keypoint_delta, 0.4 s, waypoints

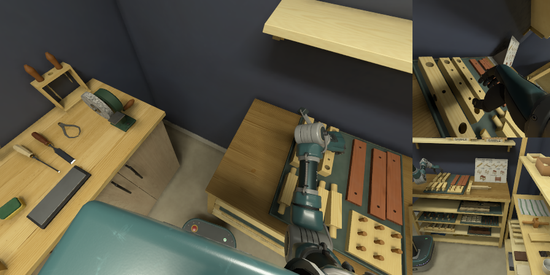R 477 609 313, 26 96 9, 96 -27 8, 42, tips 15 18 124, 21 75 126, 4 75 125, -12 76 122, -28 78 110. Base. Head 18 60. Camera 1583, 0 87 50, 100 0 0

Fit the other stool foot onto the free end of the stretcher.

R501500500502499499494501501t500500500i500500500m500500500r500500500l500500500 B500534512
